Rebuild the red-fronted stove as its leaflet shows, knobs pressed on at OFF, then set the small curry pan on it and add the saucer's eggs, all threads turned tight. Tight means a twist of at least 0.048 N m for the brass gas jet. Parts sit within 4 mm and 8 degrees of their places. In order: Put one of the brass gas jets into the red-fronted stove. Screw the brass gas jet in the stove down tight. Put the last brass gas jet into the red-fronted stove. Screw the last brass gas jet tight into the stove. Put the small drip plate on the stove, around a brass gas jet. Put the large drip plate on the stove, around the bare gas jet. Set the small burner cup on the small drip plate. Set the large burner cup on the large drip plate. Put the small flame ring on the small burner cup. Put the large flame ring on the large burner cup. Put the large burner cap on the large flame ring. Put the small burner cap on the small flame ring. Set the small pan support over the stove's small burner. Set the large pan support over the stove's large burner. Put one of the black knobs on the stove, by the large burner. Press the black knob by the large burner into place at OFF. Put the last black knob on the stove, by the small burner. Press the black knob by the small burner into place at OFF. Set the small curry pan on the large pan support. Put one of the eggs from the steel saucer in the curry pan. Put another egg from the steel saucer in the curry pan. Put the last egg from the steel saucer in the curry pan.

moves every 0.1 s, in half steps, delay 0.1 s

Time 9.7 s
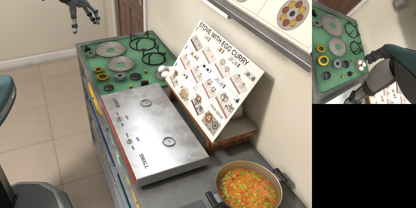C539 R430635540519597483555504584096t515488623i521606624m504606625e338567471

Re497522497
Re497518497
Re499516499
hold
R500502500e499512499
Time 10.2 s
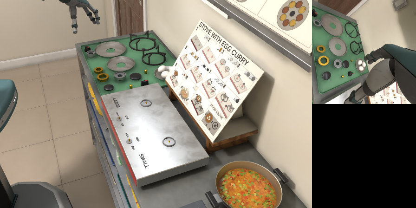C539 R430635540519597483555504584096t515488623i521606624m504606625e338572470

Re499510499
hold
hold
hold
hold
B501500497
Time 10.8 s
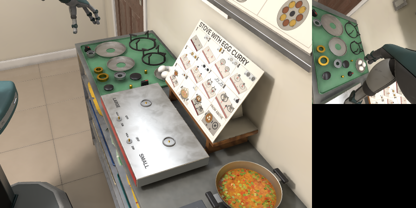C539 R430635540519597483555504584096t515488623i521606624m504606625e338574470

B504500491
B508500482
B513500472
R503500497 B517499463
B521499455
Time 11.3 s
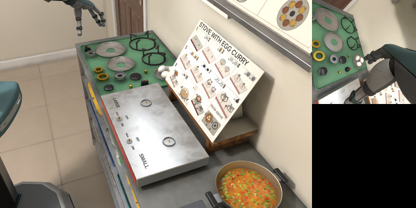C539 R438635534518597482559504580096t515488623i521606624m504606625e341574469

B524499449
B527499442
B530498434
B532498428
B535498424
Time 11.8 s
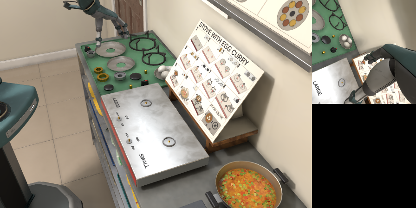C539 R463635507514597478575504566096t515488623i521606624m504606625e353574464

R500500497 B537497421
B539497416
B539497415
B540497414
B541496412
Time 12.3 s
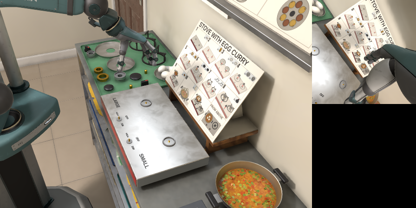C539 R487635462507597475591505542096t515488623i521606624m504606625e370574453

B540496413
B539497415
B538497419
B537497421
B535497424
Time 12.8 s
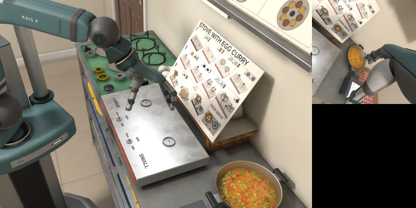C539 R498635409499597474599505513096t515488623i521606624m504606625e383574436

B533497430
R499500501 B530498436
B527498443
B523498450
B520499457
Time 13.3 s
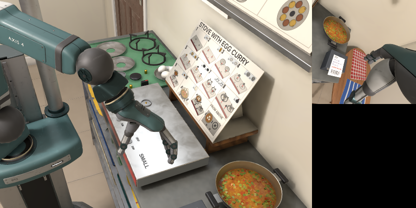C539 R495635368493597475599505489096t515488623i521606624m504606625e390574420

R499498501 B516499465
B513499473
B508499481
R499500501 B504499490
R500500503
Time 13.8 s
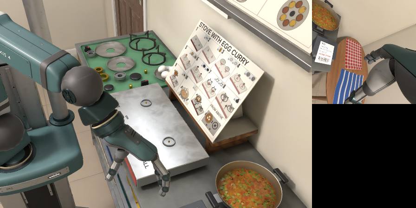C539 R491635350491597476598505480096t515488623i521606624m504606625e391574412

hold
hold
B500500500
B497500500
B489500500
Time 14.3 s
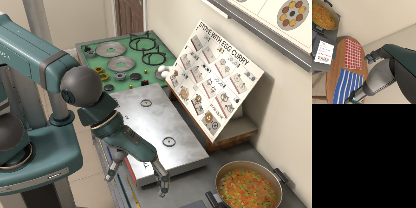C539 R491635350491597476598504479096t515488623i521606624m504606625e391574411

B478500499
B467500497
B457500494
B449501494
B441501494
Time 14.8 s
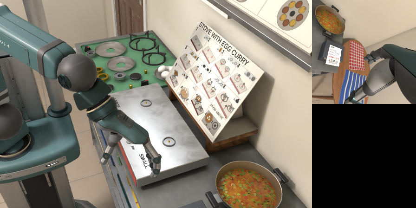C539 R485635365491597476598505480096t515488623i521606624m504606625e387574423

B435501496
B431501498
B429501498
B427501498
B428501498
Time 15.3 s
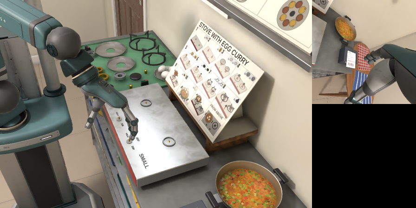C539 R471635395490597476598504479096t515488623i521606624m504606625e374574453

B430501499
B435500500
B440500501
B447500500
B456500499
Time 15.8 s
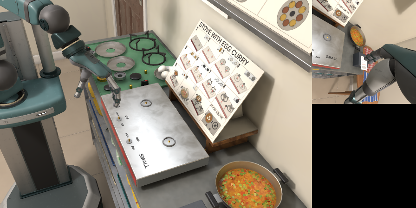C539 R458635426490597476597504478096t515488623i521606624m504606625e361574485

B466500499
B476500499
B487500500
hold
hold
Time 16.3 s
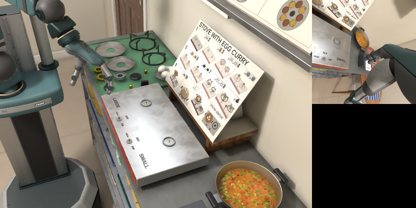C539 R453635438490597476597504478096t515488623i521606624m504606625e355574500

hold
hold
B500500500
Ri499500500m500493500
Ri497500500m500467494
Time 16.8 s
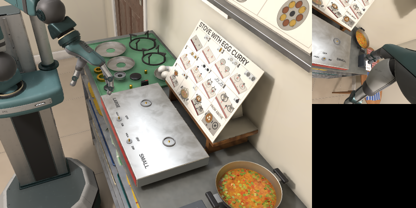C539 R453635438490597476597504478096t515488623i521606624m504606625e355574500

Ri495500500m501445473
Ri495500500m502450457
Rm502473461
Rm501492479
Rm500497492
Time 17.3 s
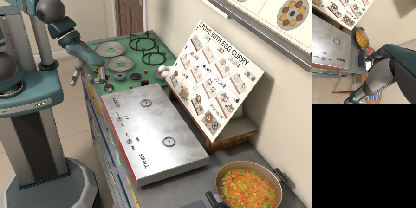C539 R453635438490597476597504478072t515488623i515605624m506544582e355574500

Rm500499495
Rm500500496
hold
hold
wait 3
R503516524500494500500
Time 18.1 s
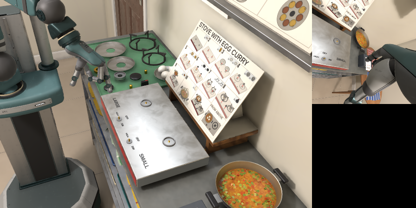C539 R453635438490597476597504478072t515488623i515605624m506543575e355574500

R507534553500488500500t500505502i500490502
R511548579501484499500t500512502i500483502
R515556591503482497500t500511501i500484501
R516560599503482497500t500512500i500489500
R516562601506484497500t500509500i500489500
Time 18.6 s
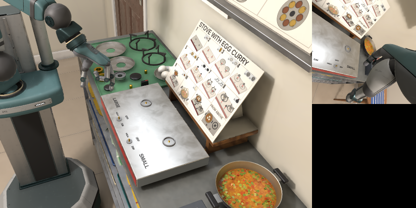C539 R455645453494597476599504489052t515499625i515588626m506543575e352574502

R517560603509486498500t500511500i500489500
R518560604509486498500t500511500i500489500
R517562606509486498500t500510500i500488500
R515562604510488496500t500509500i500494500
R515562604511488498500t500509500i500495500
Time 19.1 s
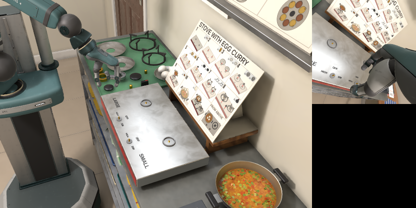C539 R459661478498598481600502502027t515515625i515571626m506543574e352574502

R518562604511490498500t500510500
R518562604513490499500t500507498i501488497m500500499
R517562606513490499500t500504500i500499500m500501500
R517560606511490501500t500501500m500501500
R515562604510488499500m500500501
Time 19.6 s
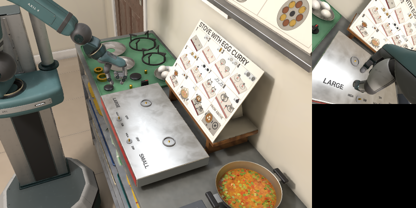C539 R464677503500600490599501512014t515525624i516565625m506544574e361574502

R515562604510488499500
R514562606510488499500
R515560607508488500500
R517562606508488500500
R515562604506486500500
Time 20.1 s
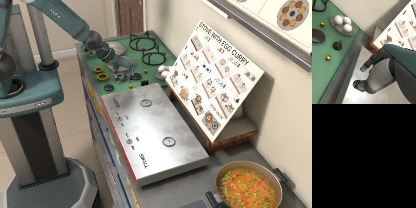C539 R468692528500600497597500522015t515526624i516568626m506544575e377578506

R513560601506484500500
R511548587503486500500
R509536567503490500500
R505522539501494499500
hold
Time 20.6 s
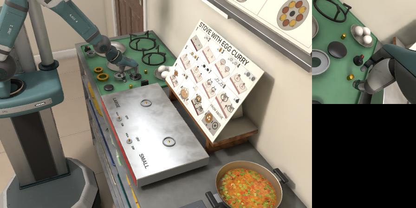C539 R471705548499600500594501533015t515526624i516568626m506544575e391584515

hold
hold
hold
hold
R501516501
R503530500
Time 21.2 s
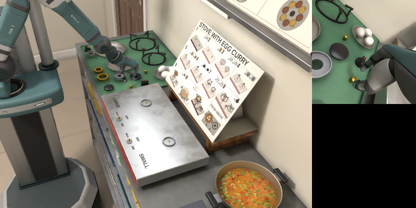C539 R471705549500600500594500534015t515526624i516568626m506544575e392585516

R504538499
R503532500
R500526500
R500518500
hold
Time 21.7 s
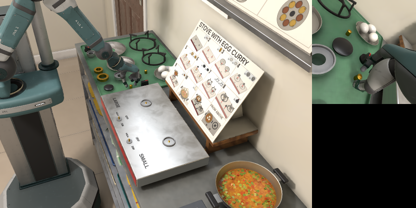C539 R472713549500600500594500534015t515526624i516568626m506544575e397589518

hold
hold
Rt500506500i500494500
hold
Ri500493500
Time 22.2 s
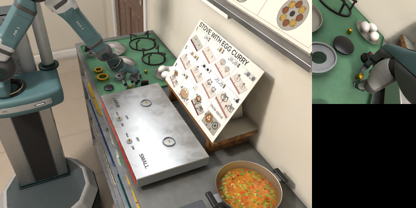C539 R472714549500600500594500534013t515527624i516567626m506544575e398589519

Rt499504500i500493500
Rt500504500i501493500
Rt500504500i501493500
Rt500504499i501494498m500500499
Rt501511496i502488495m500500497
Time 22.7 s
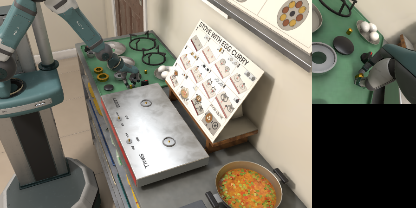C539 R472714549500600500594500534003t515532625i516558627m506544575e398589519

Rt502518493i503483492
Rt502519493i503482492m500500497
Rt502519494m500500497
Ri503482493m500500497
Rm500500497
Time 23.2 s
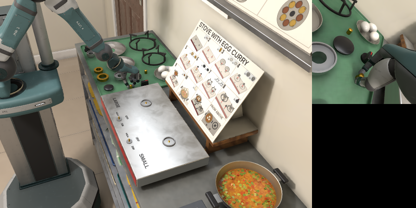C539 R472714549500600500594500534001t515534624i516556625m506544570e398589519

Rm500500497
hold
R500498500m500500497
R500492500
R500482500m500500497
R499472499
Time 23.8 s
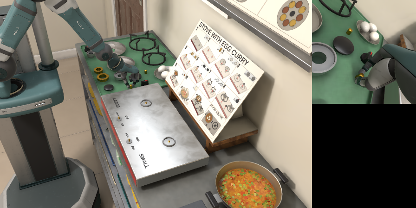C539 R472714549500600500594500534001t515534624i516557626m506544566e398589519

R500458494500502500500
R505442488500504500500m500501498
R513432470500508500500
R523430445500514500500
R531440421500518500500
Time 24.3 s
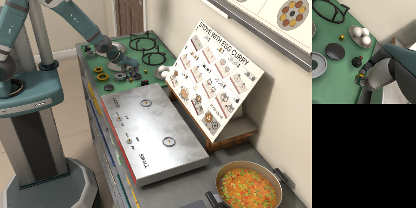C539 R473704547500600500595500532002t515534624i516557626m506545563e390584515

R538454407499522501500
R542470398499522501500
R544482393500524500500
R544494391500524500500
R543502392500522500500
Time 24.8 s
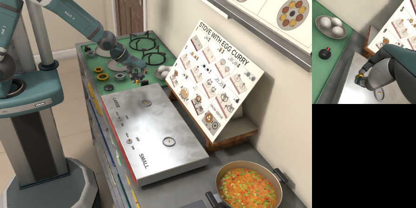C539 R482691524500600501599500513002t515534624i516557626m506545562e387582507

R538510402499520499500
R530514420499516499500
R519512446
R510508472499504501500
R503502489
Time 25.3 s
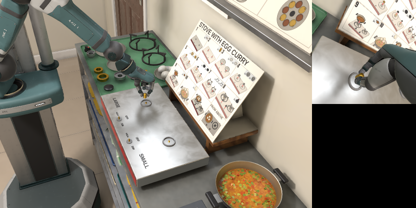C539 R491693503500600500600500498002t515534624i516557626m506545562e393585501

hold
R499498499499500499500
hold
hold
R500502500
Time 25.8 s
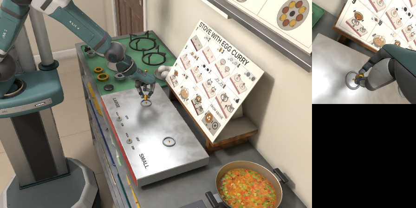C539 R491693502500600500600500497002t515534624i516557626m506545562e394585501

R500508500
R500512500
R500512500t503518494
R500512500
R500512500
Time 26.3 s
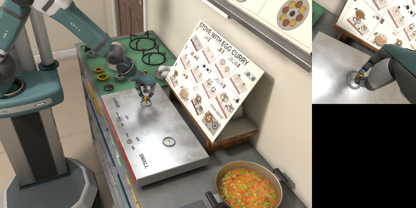C539 R491695502500600500600500497002t515534624i516557626m506545562e395586501

R500512500
R500512500
R499512501
hold
R499504501
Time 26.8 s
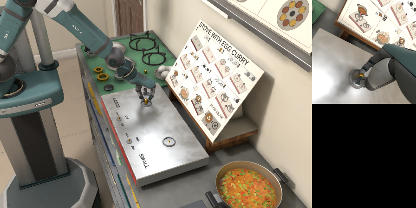C539 R491698502500600500600500497002t515534624i516557626m506545562e397587501

R500500500500500500500
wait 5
R499502501t504522491i504478490m500500501
R497504503t506533484i507467482
Rt506537480i508463477
Rt506537480i508462477
hold
hold
hold
R499502501500500500500t501508497i501492497m500500501
Rt500496500i500504500m500500502
Rt499496500i502504500m500500503
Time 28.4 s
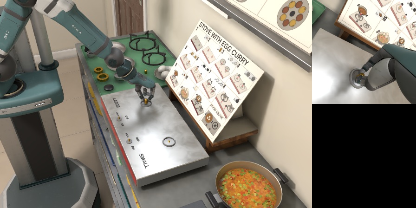C539 R491698502501600500600499497000t515536624i516557626m506545563e397587501

Rt495498500i505502500
R500502500t492501500i508499500m500500502
Rt490504500i508496500m500500502
Rt494506500i506495500
Rt501509499i501493499m500500502
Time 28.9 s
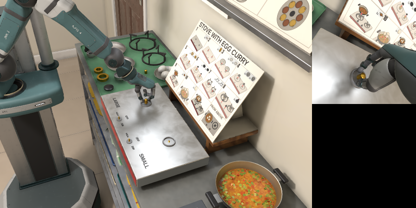C539 R491699502501600500600499497003t507534624i524558625m506545567e397587501

Rt509513498i496489497
Rt513516497i494485495
Rt514511498i496491497
hold
Rt513513496m500500501
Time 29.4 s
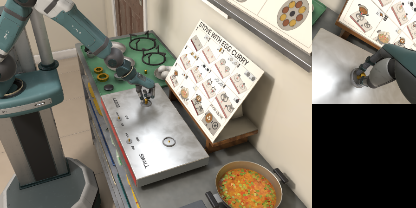C539 R491699502501600500600499497000t507537625i522551625m506545569e397587501

Rt512514495i497490495
Rt511516494i497489494
R501500499t509517493
hold
Ri500487495
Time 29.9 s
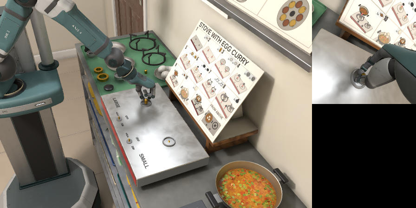C539 R491699503501600500600499497000t519539624i519553625m506545570e397587501

hold
Rt494491502i497505501
Rt494488502i497508501
Rt494487502i497509501
Rt492492501i501505500
Rt490499500i507500499
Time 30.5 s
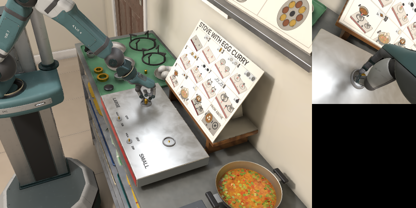C539 R491699503501600500600499497000t519536623i516558626m506545570e397587501

Rt489503500i510496500
Rt491505500i509495500
Rt498507500i503493500
Rt506511499i497490498
Rt512515497i494486495
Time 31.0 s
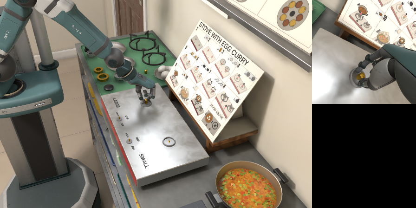C539 R491699502501600500600499497000t505536624i527555626m506545570e397587501

Rt515511498i495490496
Rt514511497
Rt513512496
Rt512514495
Rt510516494i497488494
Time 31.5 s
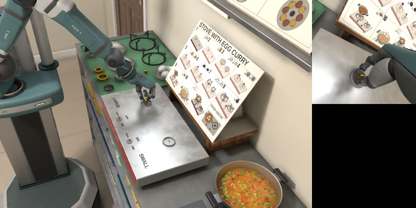C539 R491699502501600500600499497000t511536625i522553626m506545570e397587501

Rt509517494i497487494
Rt508518493i498485493
hold
hold
Rt495495501i499502501
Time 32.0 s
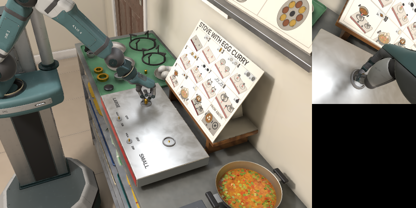C539 R492699503501600500600499497000t521541623i517555625m506545570e397587501

Rt494485503i499507501
Rt494484503i499508500
Rt493489502i501506500
Rt491496501i505502500
R500500500t489502500i509498500
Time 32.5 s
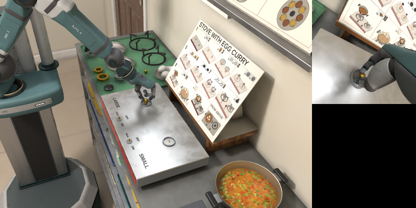C539 R491699502501600500600499497005t517533623i516561625m506545570e397587501

Rt489505500i509495500
Rt494506500i505494500
Rt503509499i500492499
Rt510514497i495487496
Rt513516496i494485494
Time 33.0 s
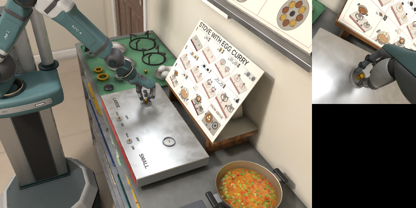C539 R491699502501600500600499497000t505537624i526554625m506545570e397587501

Rt515511498i496491497
Rt514512497
Rt514513496i497491496
Rt512515495i497489495
Rt511516494i498487494
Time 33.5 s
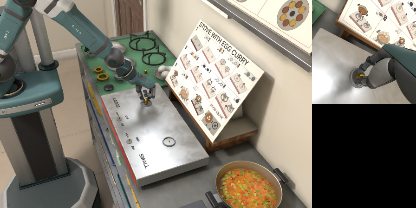C539 R491699502501600500600499497000t510535625i522554626m506545570e397587501

Rt510518493i499486493
Ri499485493
Rt507519493
Ri500484494
Rt499499499i497502500
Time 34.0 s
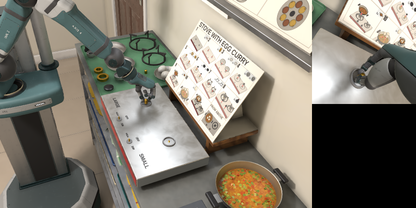C539 R491699502501600500600499497000t517536624i518556626m506545570e397587501

Rt498496499i497505500
Rt498495499i499505499
Rt494497500i503503500
Rt491501500i508499500
Rt489504500i510496500
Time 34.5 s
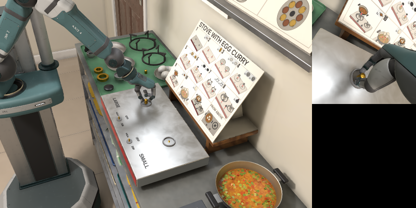C539 R491699502501600500600499497006t516532623i516561625m506545570e397587501

Rt492506500i507494500
Rt499508499i502493499
Rt507512498i496489497
Rt512516497i494486495
Rt514511498i496491497
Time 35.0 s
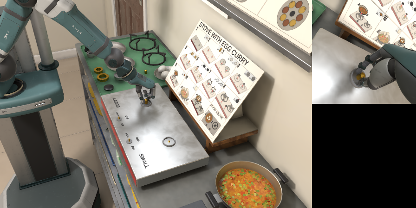C539 R491699502501600500600499497000t505537624i525552625m506545570e397587501

Rt514511498
Rt514513496i498491496
Ri497489495
Rt511516494i497488494
Rt510517493i498486494
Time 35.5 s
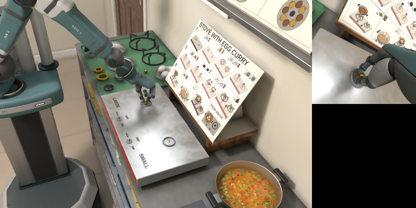C539 R491699502501600500600499497000t512535625i521554626m506545570e397587501

Rt508518493
Rt506518493
Ri500484494
Rt497499500i497502500
Rt494492501i497506500
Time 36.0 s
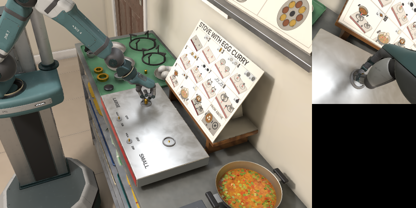C539 R492699502501600500600499497000t522541623i518554625m506545570e397587501

Rt494488502i499507500
Rt492491501i501505500
Rt490497500i506501500
Rt488502500i509497500
Rt490505500i509495500
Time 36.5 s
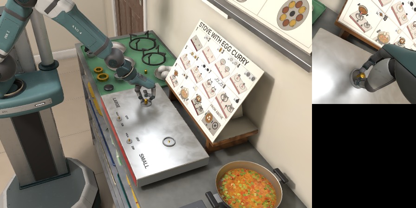C539 R491699502501600500600499497006t514532624i518561626m506545570e397587501

Rt496507500i504494500
R500502500t505511499i499491498
Rt511515497i495486496
Rt513516496i495486495
Rt514511497i496491496
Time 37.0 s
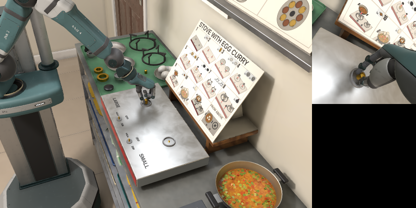C539 R491699502501600500600499497000t506537624i525552625m506545570e397587501

Rt514512497i496491496
Rt513513496i496490495
Rt512515495
Rt510517493
Rt508518493i499486494
